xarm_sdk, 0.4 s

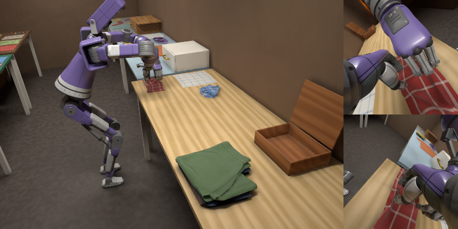R 401 17 51, 0 0 -100, 4 100 0, 38, tips 15 20 124, 21 74 125, 4 73 125, -13 74 122. L 485 29 52, 0 0 -100, -4 100 0, 38, tips 15 -21 125, 21 -73 125, 4 -74 125, -13 -74 122. Base. Camera 44 -1892 820, 24 84 -49, 95 -30 -5
right.set_servo_cartesian([401.4, 16.6, 51.2, -179.9, 0.0, 177.9])
right.set_gripper_position(340)
right.move_thumb(14.9, 20.2, 124.5)
right.move_index(21.1, 73.5, 125.4)
right.move_middle(4.5, 73.5, 124.8)
right.move_ring(-12.6, 74.3, 121.7)
left.set_servo_cartesian([485.0, 28.6, 51.8, 179.9, -0.2, -177.7])
left.set_gripper_position(336)
left.move_thumb(15.2, -20.5, 124.6)
left.move_index(21.0, -73.4, 125.4)
left.move_middle(4.2, -73.6, 125.0)
left.move_ring(-12.6, -73.7, 121.7)
base.move(0.0, 0.0, 0.0)

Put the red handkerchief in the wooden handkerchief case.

right.set_servo_cartesian([401.5, 22.1, 48.0, -180.2, 0.0, 179.7])
right.set_gripper_position(338)
right.move_thumb(15.0, 20.2, 124.5)
right.move_middle(4.5, 73.4, 124.9)
right.move_ring(-12.6, 74.1, 121.7)
left.set_servo_cartesian([482.7, 21.7, 47.2, 180.0, 0.1, -180.1])
left.set_gripper_position(338)
left.move_thumb(15.3, -20.3, 124.7)
left.move_index(21.0, -73.5, 125.4)
left.move_middle(4.2, -73.7, 125.0)
